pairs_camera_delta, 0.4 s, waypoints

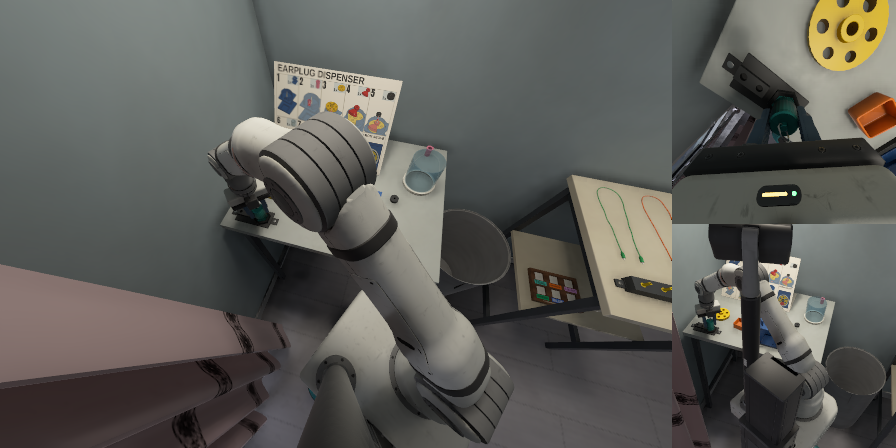R -245 -40 711, 0 48 88, 88 -41 23, 36. Camera 656, 0 -48 -88

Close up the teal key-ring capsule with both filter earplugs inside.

position x=+0 y=+0 z=+0 rotation rx=+0.3 ry=+26.1 rz=+48.4 grip=-9
